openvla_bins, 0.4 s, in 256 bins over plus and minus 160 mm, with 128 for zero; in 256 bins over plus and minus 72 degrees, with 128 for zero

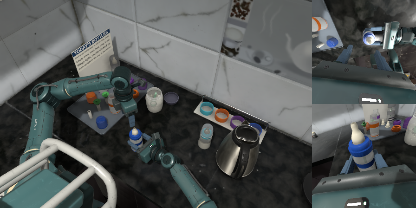R -88 151 1088, -70 -33 64, 69 -57 45, 52. L -110 52 991, 2 67 74, 48 64 -60, 66. Base. Camera 998, -2 -64 -77

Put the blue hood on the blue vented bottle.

128 128 128 128 128 128 106 81 123 179 117 97 98 154 128 128 128
